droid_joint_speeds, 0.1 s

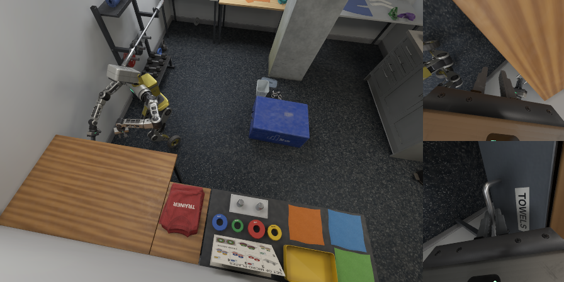R joints 69 8 -95 37 98 -22 -109, 686 -28 705, 58 46 -67, 53 41 74, 10. L joints 119 69 -112 115 -83 73 -63, 434 270 922, 26 -16 -95, 91 -30 30, 26. Torso joints 307. Base. Camera 436 1408 2361, -34 -34 -87, -73 68 2

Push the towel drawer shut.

[-0.03, -0.11, 0.12, -0.21, 0.09, -0.06, -0.23, 1.00, 0.00, 0.00, 0.00, 0.00, 0.00, 0.00, 0.00, 0.76, 0.000, 0.000, 0.000, 0.00]
